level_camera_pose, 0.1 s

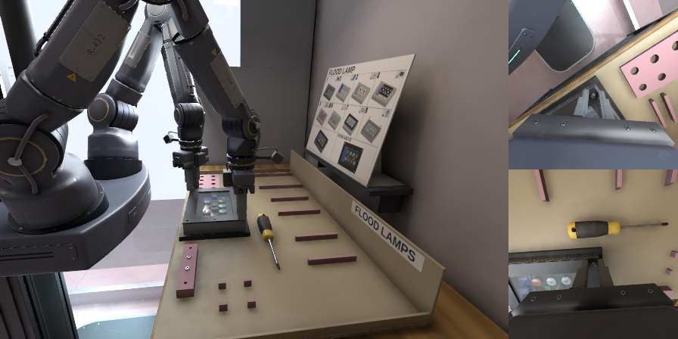R -26 299 586, 1 100 0, 17 0 -99, 18. L -191 300 767, -1 100 0, 51 0 86, 17. Base. Camera 365, 1 30 95, 100 -2 0
R493575397501600500517500401018 L452575442499600500551500586017 B500500500

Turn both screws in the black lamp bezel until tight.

R493575396500600500566500425018 L452575442499600500498500600017
